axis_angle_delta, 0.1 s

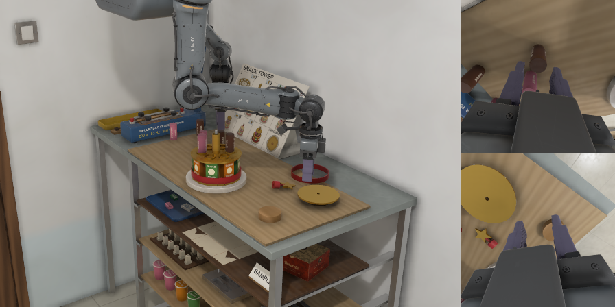R 333 -398 156, 0 0 -100, -73 -68 0, 42. L 437 233 108, 0 0 -100, -50 -87 0, 42. Base. Camera -849 -1689 935, 53 76 -38, 82 -57 1

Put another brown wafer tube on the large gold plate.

right position: 0.0 0.0 0.0
left position: 0.0 0.0 -2.8
